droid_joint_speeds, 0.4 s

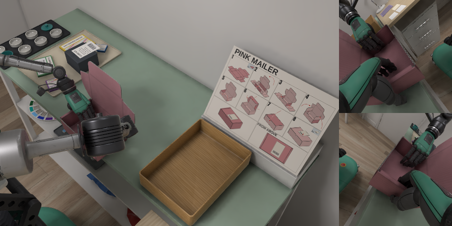R joints 90 33 -138 80 -19 28 84, 440 -124 828, -1 -1 -100, 4 100 -1, 4, tips 15 39 123, 21 57 124, 4 57 125, -12 60 120, -28 58 109. L joints 57 34 -85 73 104 -50 -72, 446 76 819, 0 0 -100, 7 100 0, 74, tips 15 -3 125, 21 -91 125, 4 -93 125, -13 -86 121, -28 -88 109. Torso joints 369. Base. Camera -13 -837 1947, 49 44 -75, 67 -74 0

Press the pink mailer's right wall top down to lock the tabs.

[-0.08, 0.02, 0.09, -0.05, -0.11, 0.03, 0.05, 1.00, -0.004, -0.017, 0.009, -0.001, 0.010, 0.005, 0.000, 0.003, 0.002, 0.000, 0.000, 0.000, 0.000, 0.002, -0.002, 0.35, 0.34, -0.10, 0.75, -0.27, 0.13, 1.00, 0.30, 0.000, -0.004, 0.000, -0.001, 0.006, -0.001, 0.000, 0.009, 0.001, 0.000, 0.003, 0.000, 0.000, 0.004, -0.001, 0.002, 0.000, 0.000, 0.000]
